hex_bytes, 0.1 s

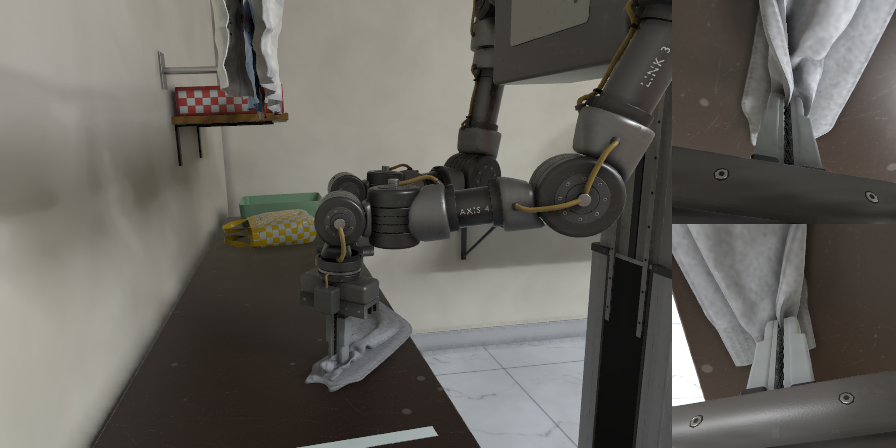R 5 336 944, -5 100 0, -93 -5 -36, 3. L -9 336 662, -5 100 0, 85 4 -53, 3. Base. Camera 1162, -1 20 98, 100 4 0

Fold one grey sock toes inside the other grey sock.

7F981B805800800800F618007EA802800800800F78800800800
